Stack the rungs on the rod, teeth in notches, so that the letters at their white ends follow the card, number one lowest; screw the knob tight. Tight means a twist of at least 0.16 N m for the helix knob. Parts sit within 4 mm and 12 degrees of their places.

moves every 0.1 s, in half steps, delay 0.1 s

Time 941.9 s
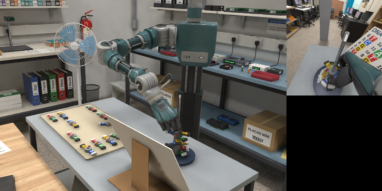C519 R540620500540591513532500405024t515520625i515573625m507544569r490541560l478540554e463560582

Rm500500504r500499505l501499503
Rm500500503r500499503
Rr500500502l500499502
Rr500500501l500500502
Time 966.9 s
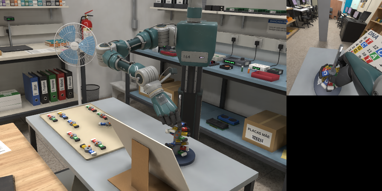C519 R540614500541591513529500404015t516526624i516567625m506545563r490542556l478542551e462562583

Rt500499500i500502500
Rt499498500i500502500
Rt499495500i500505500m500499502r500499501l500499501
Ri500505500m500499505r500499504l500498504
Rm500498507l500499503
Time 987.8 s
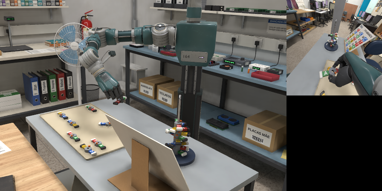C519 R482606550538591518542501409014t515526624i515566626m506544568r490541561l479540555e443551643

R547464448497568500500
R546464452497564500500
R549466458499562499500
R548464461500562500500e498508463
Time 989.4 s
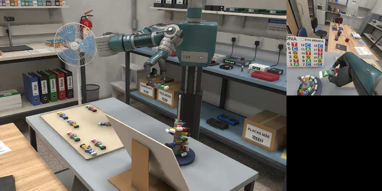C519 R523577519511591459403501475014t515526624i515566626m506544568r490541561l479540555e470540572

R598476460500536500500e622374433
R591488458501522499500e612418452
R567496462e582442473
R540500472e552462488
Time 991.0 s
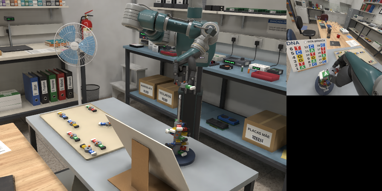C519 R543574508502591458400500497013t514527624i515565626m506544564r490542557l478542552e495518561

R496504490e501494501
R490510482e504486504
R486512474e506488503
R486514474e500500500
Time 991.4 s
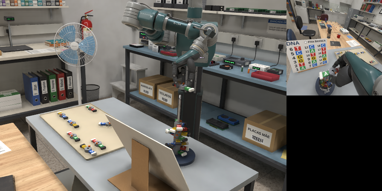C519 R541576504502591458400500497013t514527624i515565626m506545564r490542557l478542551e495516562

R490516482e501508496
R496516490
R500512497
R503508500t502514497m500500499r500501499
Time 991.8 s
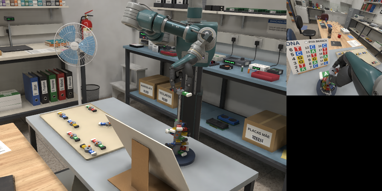C519 R540579501502591458400500497013t514527624i515565626m506545564r490542557l478542551e495517561

R503506503
R503506503
R501506501
hold
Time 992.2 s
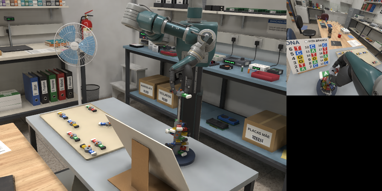C519 R540581501502591458400500497013t515527624i515565626m506545563r490543556l478542551e495518561

hold
hold
R504522501
R504542501
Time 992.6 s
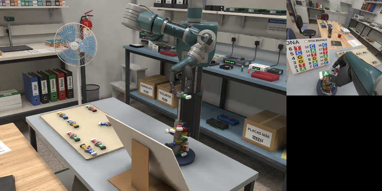C519 R539582501502591458400500497013t515527624i515565626m506545563r490543556l478542551e495519561

R503540503
hold
hold
hold
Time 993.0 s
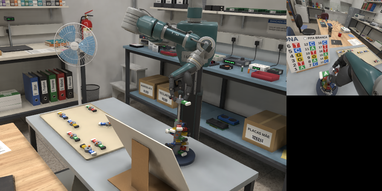C519 R539587501502591458400500497013t515527624i515565626m506545563r490543556l478542551e495522560

R503516500499502501500
R503536500
R503568500500504500500e513536485
R503586500500506500500e514544483
R503578500t503513497i502487496
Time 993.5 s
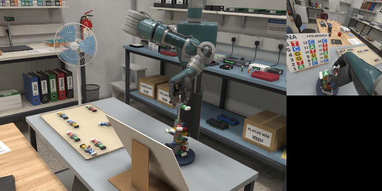C519 R540596501501591458400500499013t515527624i515565626m506545563r490543556l478542551e497528557

R503554500
R501530501
R501518501
R503512500
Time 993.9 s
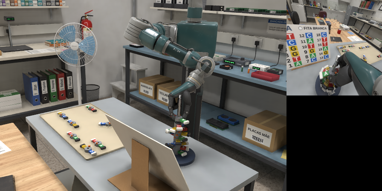C519 R540606501500591458400500500013t516527625i515565625m506545563r490543556l478542551e498533556

R503508500t501510498i501491498e499514499
Rt500503499i500497499
Rt500499500i500501500
Rt500499500
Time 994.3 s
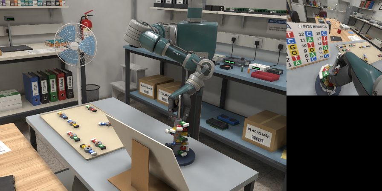C519 R540608501500591458400500500015t515526624i515566625m506545563r490543556l478542551e498535556

Rt501498500i501502500
Rt501498500
Rt500495500i500505500m500499502r500499501l500499501
Rt500495500i500506500m500499506r500499502
Rt500497500m500498507r500498506l500499503
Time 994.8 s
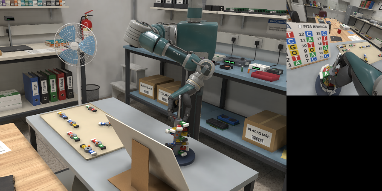C519 R540608501500591458400500500021t515522625i516571626m506544564r490542557l478541552e498535556

Rt500499500i500502500m500499507r500499504l501498506
Rm500500505
Rm500501504r500498503l500500503
Rr500498503l500500502
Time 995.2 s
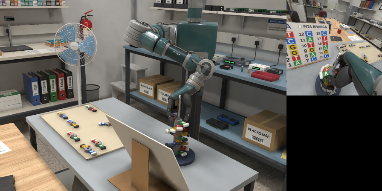C519 R540608501500591458400500500024t515520625i516574626m506543572r490541561l478539558e498535556

Rr500499503
Rl501500501
Rr500501501l501500501
R503492506r500501501
R501478513r500501501
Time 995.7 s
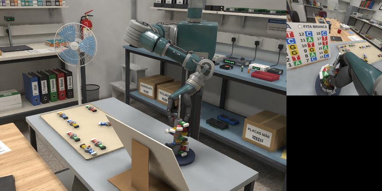C519 R540608501500591458400500500024t515520625i516574626m506544574r490540565l479539560e498534556

R500462534e473508510
R499456562e449540516
R479466571e436554523
R450486555e429532533
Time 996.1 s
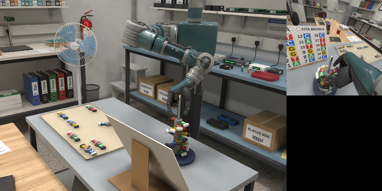C519 R539601509500591458400500500024t515520625i516574626m506544574r490540566l479539560e490539559

R416508526500490500500
R388528503500474500500
R369538492501456501500e373500605
R363540489500440503500e374498629
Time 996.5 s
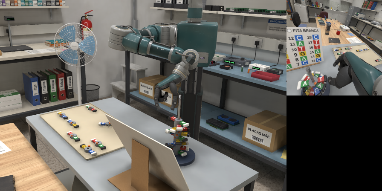C519 R521603513506591458401501489024t515520625i516574626m506544574r490540566l479539560e469541573

R367538487499430501500e381502647
R373538487499426501500e399512655
R373538485499426501500e425510644
R374542486501424501500e451508618
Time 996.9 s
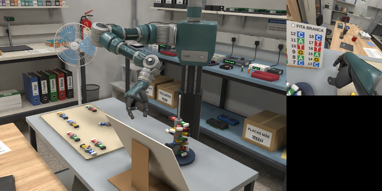C519 R496611511524591465417501445024t515520625i516574626m506544574r490540566l479539560e449542602

R391530486499434501500e471498582
R421520491497454500500e488494539
R451512492497468500500e497482514
R460510494500474500500
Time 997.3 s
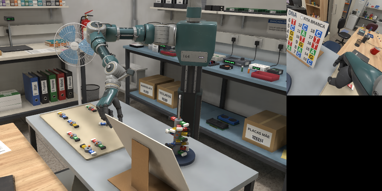C519 R477618509535591477445501417024t515520625i516574626m506544574r490540566l479539560e446540612

R460510494500476500500
R459512495500476500500
R458512494499478501500e503500492
R455512494499480501500e497532500
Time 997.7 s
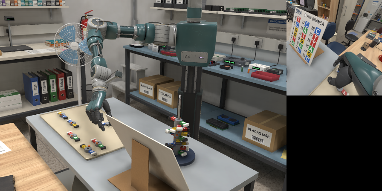C519 R468620508539591484460501409024t515520625i516574626m506544574r490540566l479539560e447537610

R455518497500480500500e493560510
R453518498500480500500
R453518498499480501500
R456530498499482501500
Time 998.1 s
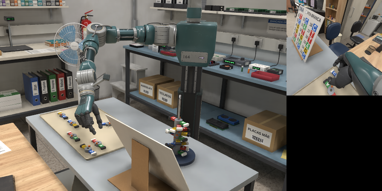C519 R458624506541591489472501404024t515520625i516574626m506544574r490540566l479539560e446548611

R463552497499488501500
R476558498500492500500
R490542501
R499518501
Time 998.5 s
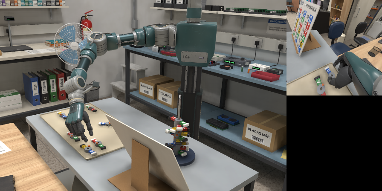C519 R451633506542590492480501402024t515520625i516574626m506544574r490540566l479539560e448557608

hold
hold
hold
hold
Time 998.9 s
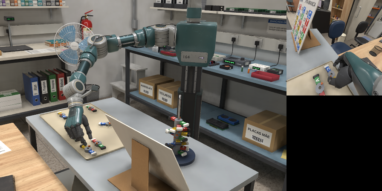C519 R451635506542591492480500402024t515520625i516574626m506544574r490540566l479539560e448557608

hold
hold
R504496501
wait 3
R504508501t500503500i500497500
R503520500t500508499i500493499m500500498r500500499l500500498
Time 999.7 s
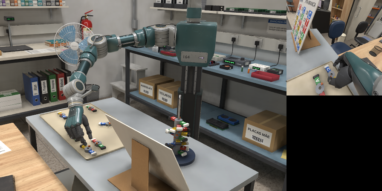C519 R451635506542591492480500402023t515520625i516573626m506544574r490540566l479539560e448558608

R503534500500498500500t500503500i500497500m499500500r499500500l500500499
R503540500t500499500i500501500m500500501r500500501l500499500
R504532501i499503500r500500501l500500501
R504518501t500502500i499497500
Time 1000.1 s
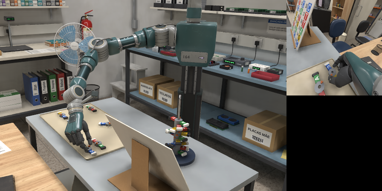C519 R451643505542590492481501402020t515523624i515571625m506544574r490540566l479539559e450563606

Rt500505500
Rt500505500i500495500
Rt499505500i500495500
Rt500502499i501497499
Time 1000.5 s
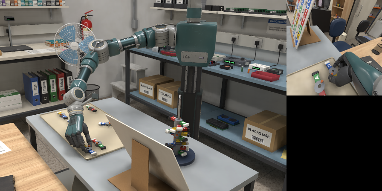C519 R451644505542591492481500402014t515527625i515568626m507544574r490540566l478539560e450563605

Rt500507498i501492498m500500498r500500498l501500499
Rt502512497i502488497m500500497r500500497l501500497
Rt501513497m500500497r500500497
R504494501i501488497m500500497r500500497l501500497
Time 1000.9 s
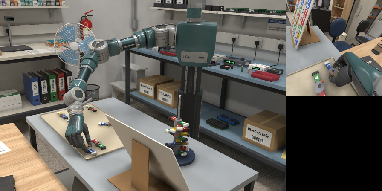C519 R451644505542591492481500402013t515528624i516566625m507544572r490540564l479539557e450563605

R504482501m500500497r500500497
R504462501m500500497r500500497l500500498
R516428502499498501500i502488497m500500497r500500497l500500498
R533400499500494500500e487444515
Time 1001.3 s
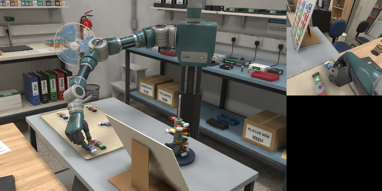C519 R452637505542591492481500402013t515528624i515566625m507544568r490540560l479539554e448559607

R562390495500488500500t502513497m500500497r500501497l500501498e490438510
R589394491500484500500
R605402490500478500500m500500497l500501498
R609402488500476500500
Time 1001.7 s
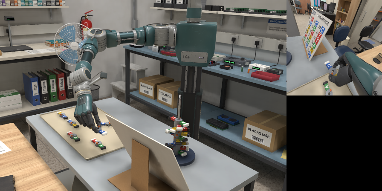C519 R467616504542591496491499400012t516528624i515566625m507544565r490541557l479540552e447548609

R609406488500472500500t501512497m500501498r499501499l500501499e510460473
R610406490500472500500e512464469
R612406488501472499500e516464465
R610406490501474499500r500502499
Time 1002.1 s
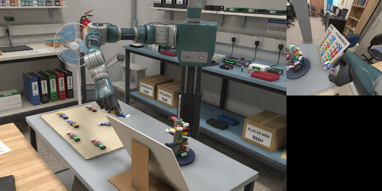C519 R488598501542591504510500400013t516528624i515566625m507545563r490542557l478541551e449540603

R610406490500474500500
R613408490500474500500
R620418488500476500500e536464442
R625432487500480500500e542462440
